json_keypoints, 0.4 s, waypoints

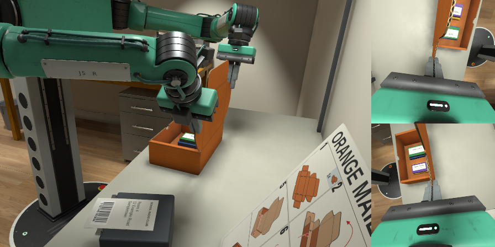R 693 -85 958, -15 57 -81, 97 22 -2, 2. L 622 217 981, 3 -26 -96, -98 -20 2, 2. Base. Camera 1009 -572 1213, -53 75 -39, 81 59 3
{"right": {"points": [710.8, -153.3, 1055.2, 682.3, -87.5, 958.3, 703.8, -82.6, 957.9]}, "left": {"points": [617.9, 248.0, 1097.0, 611.2, 214.4, 981.4, 632.5, 218.7, 981.0]}, "base": [0.0, 0.0, 0.000]}

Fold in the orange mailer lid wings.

{"right": {"points": [698.8, -154.1, 1055.7, 677.4, -86.0, 958.7, 697.6, -83.3, 958.2]}, "left": {"points": [609.8, 245.9, 1096.7, 607.1, 211.9, 981.3, 626.3, 217.7, 980.8]}}
